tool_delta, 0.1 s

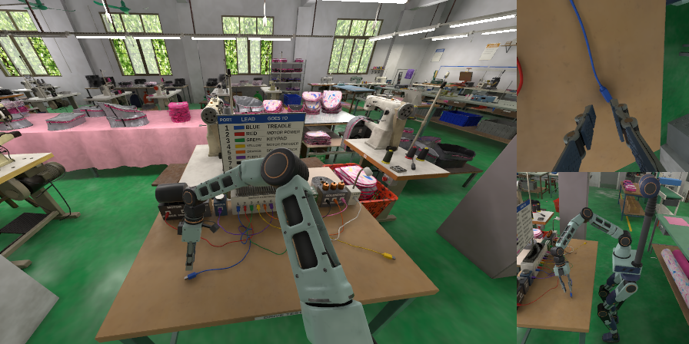R -266 655 383, -17 94 -30, 20 -27 -94, 29. Base. Head -6 32. Camera 722, 0 53 85, 100 0 0

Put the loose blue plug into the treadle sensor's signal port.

R498504507488511481500 E500499
